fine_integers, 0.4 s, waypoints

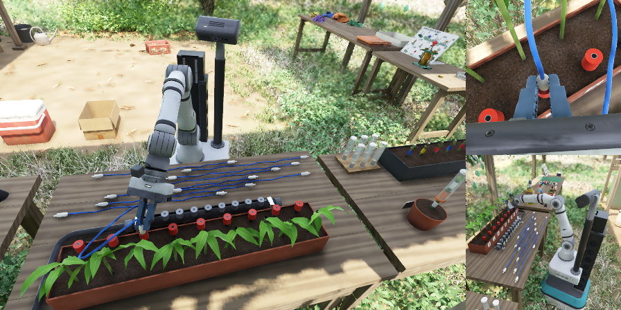R 737 -7 149, 70 -15 -70, -20 -98 1, 12. Base. Camera 1111 208 726, -77 3 -64, -2 100 6
73736,-687,14909,28104,-2744,11702,1230,0,0,0

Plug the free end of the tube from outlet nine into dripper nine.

73696,-668,15078,28086,-2741,11752,2830,56,0,11
